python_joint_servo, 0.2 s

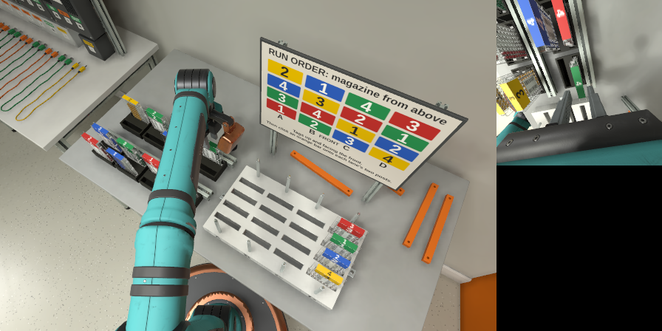R joints -35 -9 107 0 82 122, 471 290 155, 0 -1 -100, 100 6 0, 29. Base. Camera 154 -116 905, 37 31 -88, 59 -81 -3
arm.servo_j([-0.619, -0.156, 1.871, -0.008, 1.430, 2.127])
arm.gripper.move(0.029)
base.move(0.000, 0.000, 0.000)

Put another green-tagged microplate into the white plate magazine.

arm.servo_j([-0.640, -0.138, 1.910, 0.000, 1.370, 2.147])
